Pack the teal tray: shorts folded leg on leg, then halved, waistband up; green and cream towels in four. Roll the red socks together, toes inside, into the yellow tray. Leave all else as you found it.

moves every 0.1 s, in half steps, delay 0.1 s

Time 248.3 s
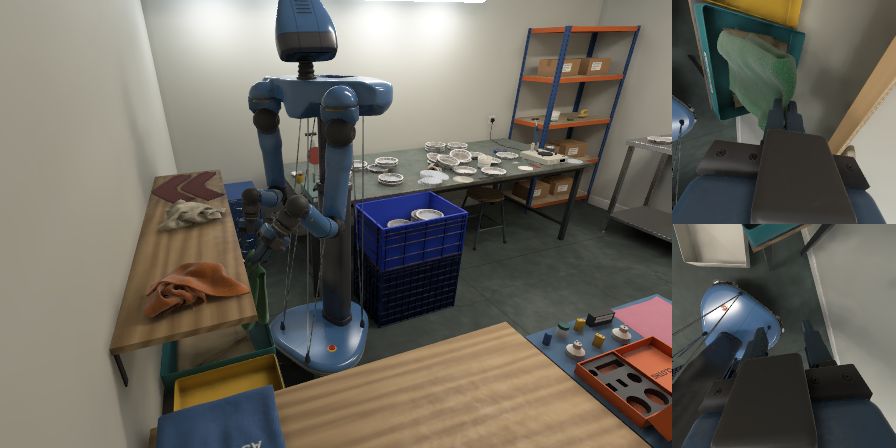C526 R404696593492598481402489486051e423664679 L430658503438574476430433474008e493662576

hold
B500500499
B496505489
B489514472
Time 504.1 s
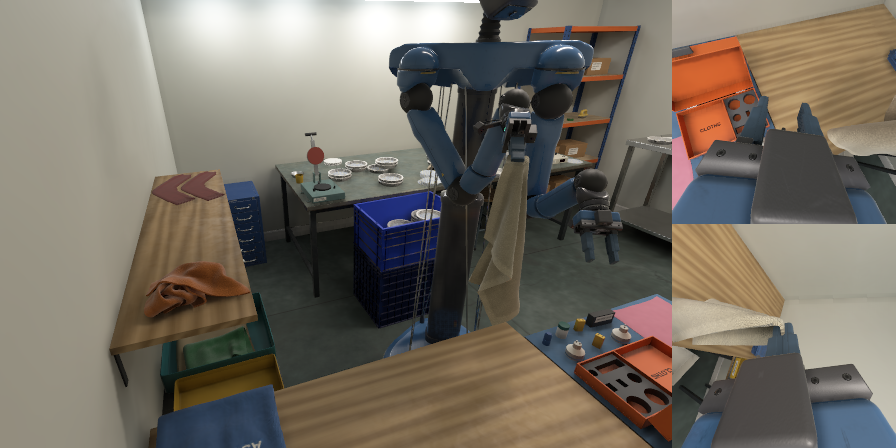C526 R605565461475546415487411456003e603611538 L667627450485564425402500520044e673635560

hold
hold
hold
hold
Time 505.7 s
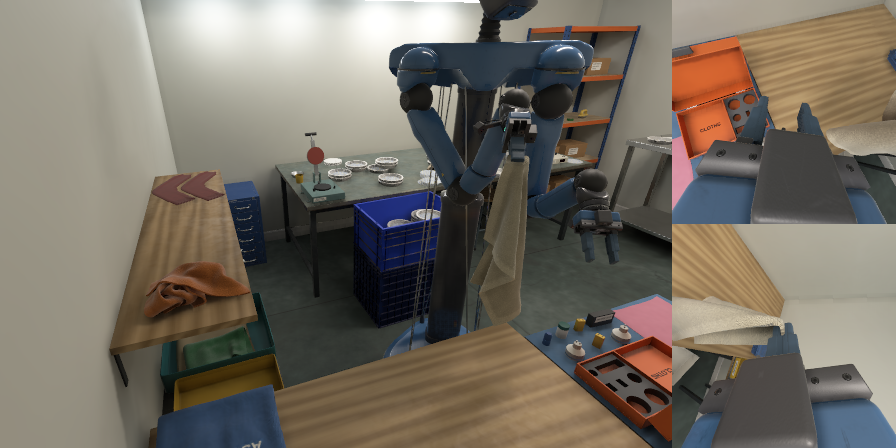C526 R605565461475546415487411456003e603611538 L667627450485564425402500520044e673635560

R485500474500506500500 L489510519498500501500
R479498459500508500500 L480516527496500500500
R472498449500510500500 L474520533496500500503
R470500446498512501500 L468522535496500500500
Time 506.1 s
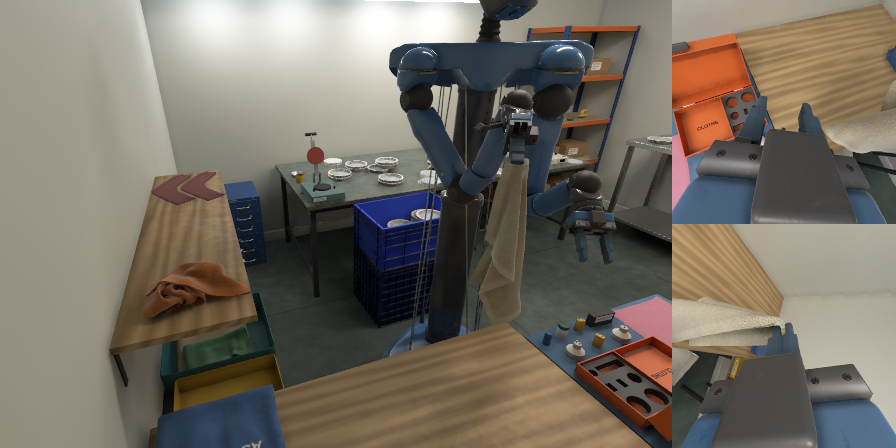C526 R603565456471546416485411457003e601610535 L664630453485563424402500520047e673635566

R470500446498512501500 L464524533496500500500
R469498444500512500500 L461524532494500502500
R470498446500514500500 L457520530494500502503
R471498447498514501500 L452518526491498501500
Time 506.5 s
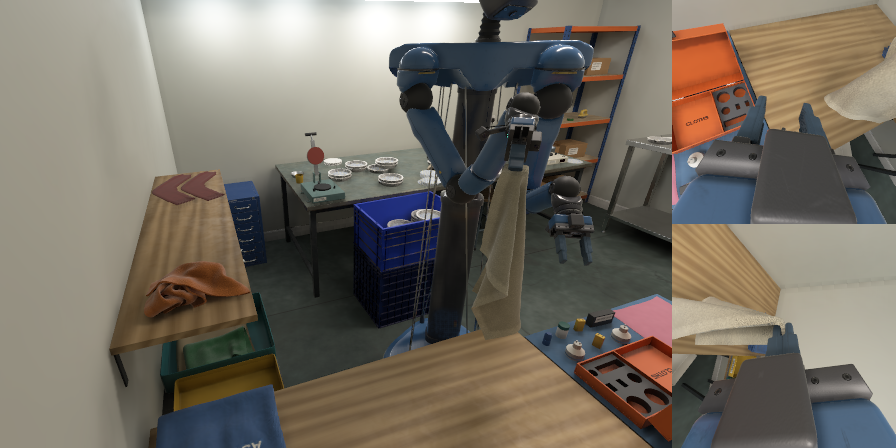C526 R596565443463546419481411458003e599606529 L656635461485560422402500519049e676633578

R474498448498512501500 L447516522489496502500
R476500451500510500500 L443514518488494503500
R476498456500510500500 L440512514487494501500
R480498461500508500500 L440512510488494500500
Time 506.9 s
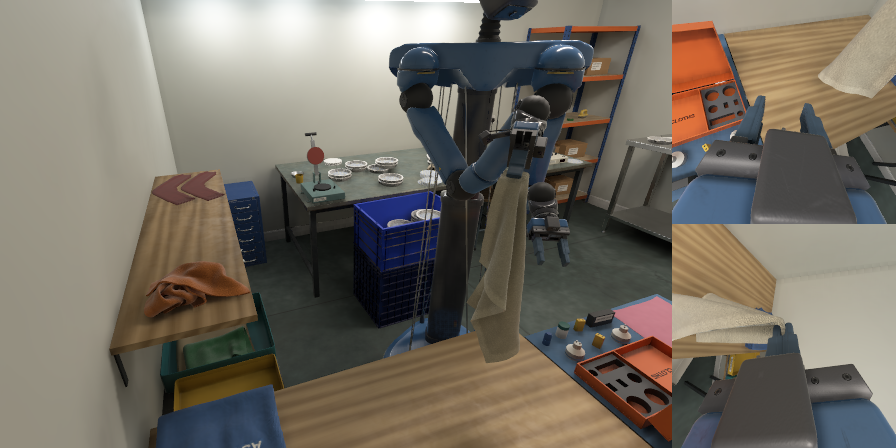C526 R590565431455545423477411461003e597601523 L645638465487554417401501516052e683632584

R482500464500508500500 L441508507489494502500
R483500466500508500500 L438506504489494502500
R485498469499508498500 L437506502489492502500
R485498474499508498500 L438506499489492502500
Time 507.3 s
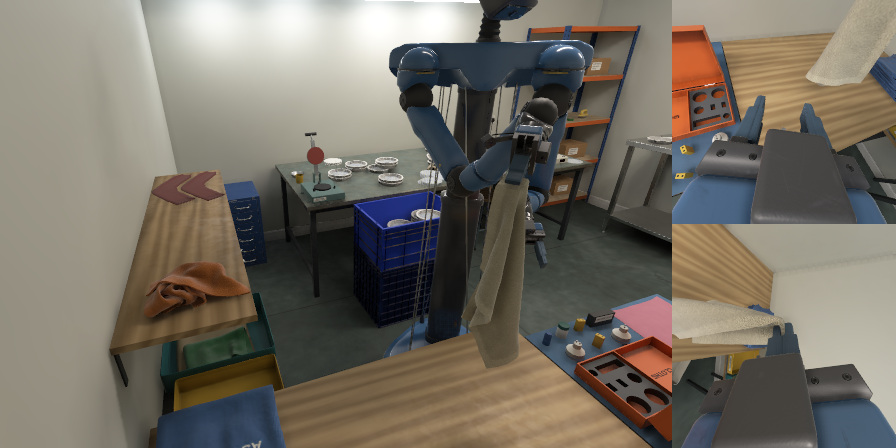C526 R586565423450546426475411462003e595596518 L631641467491546412401501511052e687632578

R486500478500508500500 L437504495489494502500
R489498483498508501500 L438504492489494502500
R492498488498508501500 L439502489489494502500
R496500493499506498500 L443498485487492501500
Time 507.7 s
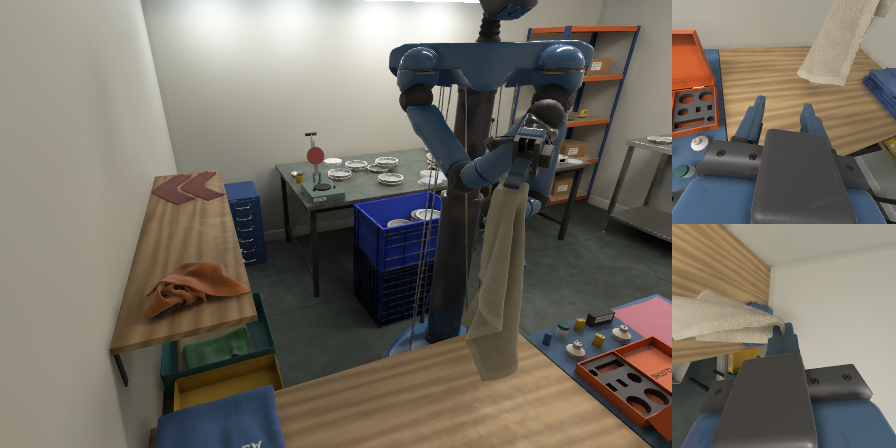C526 R583565417446545429473411464003e595591515 L617642466495538408400501505052e682634568

R498498497499504498500 L444494479483488499500
L444490479480486499500
L444486479479484497500
L445482478479484497500
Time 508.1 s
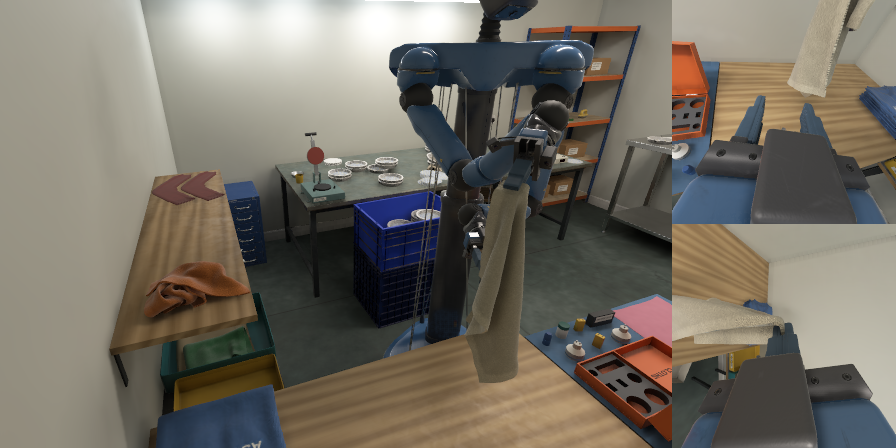C526 R582565416444545431471411465003e595590514 L604641461504526404400501496052e670635559

L445478478480486499500
L447476480480486499500
L448474481479484497500
L448472481479484497500
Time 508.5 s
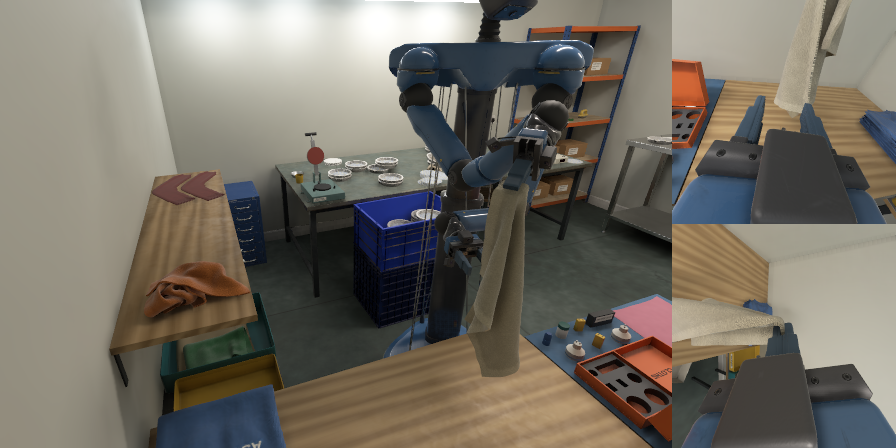C526 R582565416444545431471411465003e595590514 L592636456516510402401502484052e654632551

L450470482480486499500
L461476484484490498500
L472482490490492499500
L485490495
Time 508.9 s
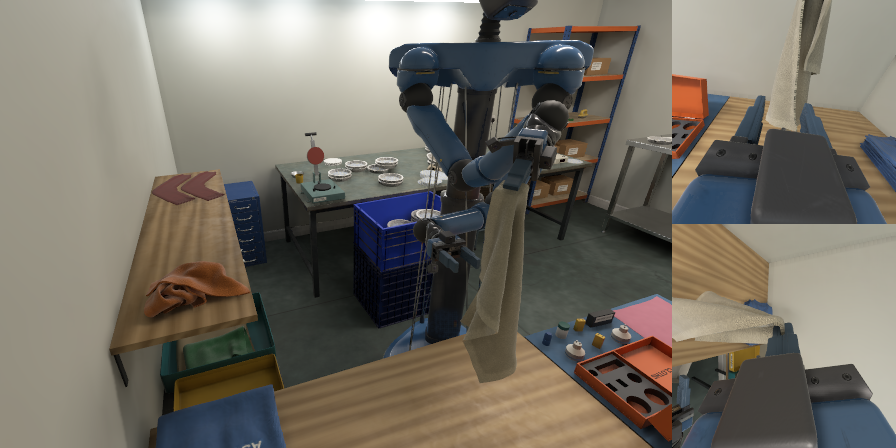C526 R582565416444545431471411465003e595590514 L582631452527495404404501473052e638626544

hold
hold
hold
hold
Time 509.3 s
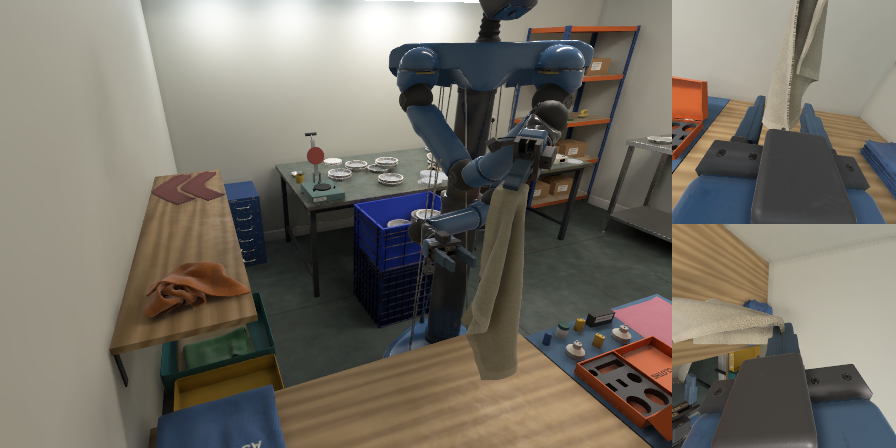C526 R582565416444545431471411465003e595590514 L580629451528493404404500471052e634624543

L500500500499500498500
hold
hold
hold
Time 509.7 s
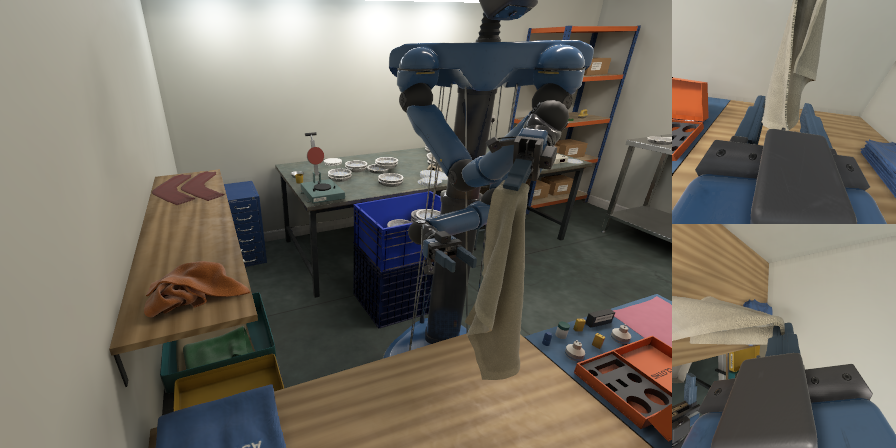C526 R582565416444545431471411465003e595590514 L580629451528493404404500472052e634624543

hold
hold
hold
hold
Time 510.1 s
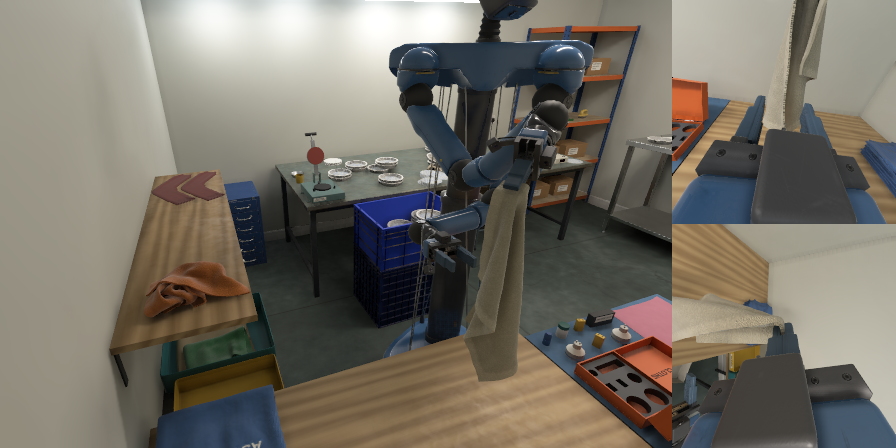C526 R582565416444545431471411465003e595590514 L580629451528493404404500472052e634624543

hold
hold
hold
hold
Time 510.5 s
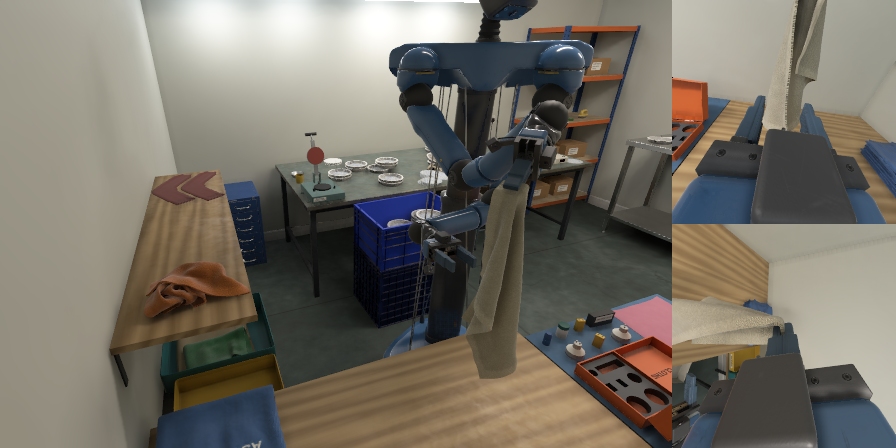C526 R582565416444545431471411465003e595590514 L580629451528493404404500472052e634624543

hold
hold
hold
hold
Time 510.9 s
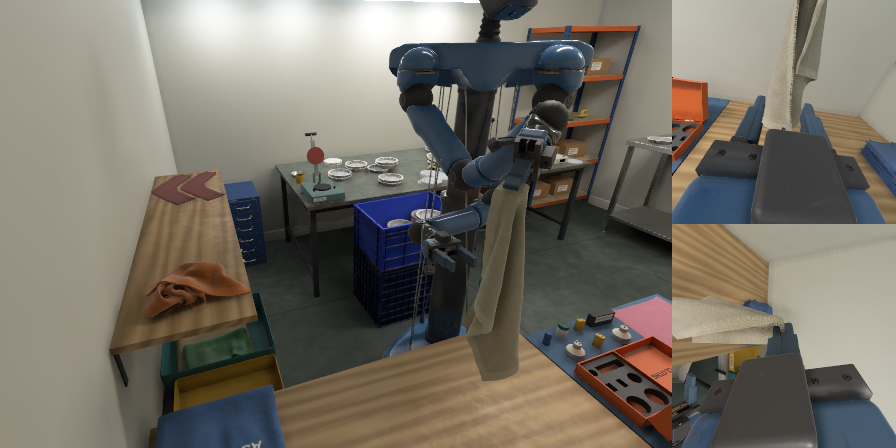C526 R582565416444545431471411465003e595590514 L580629451528493404404500472052e634624543

hold
hold
hold
hold
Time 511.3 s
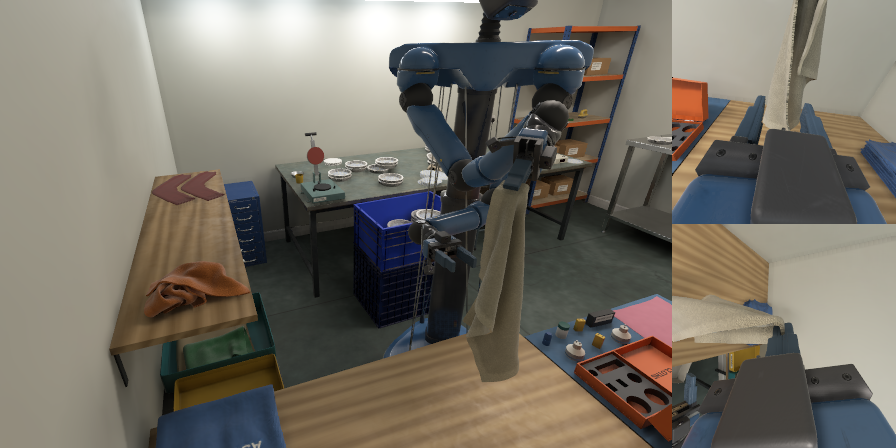C526 R582565416444545431471411465003e595590514 L580629451528493404404500472052e634624543

hold
hold
hold
hold
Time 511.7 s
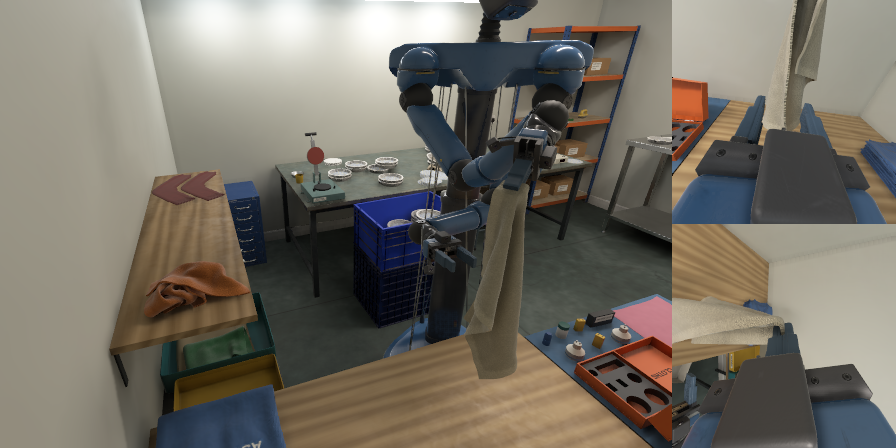C526 R582565416444545431471411465003e595590514 L580629451528493404404500472052e634624543

hold
hold
hold
hold
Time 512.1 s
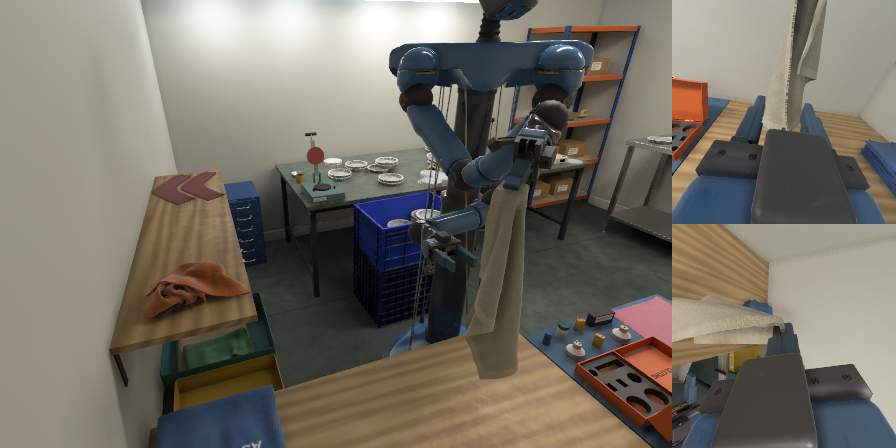C526 R582565416444545431471411465003e595590514 L580629451528493404404500472052e634624543

hold
hold
hold
hold
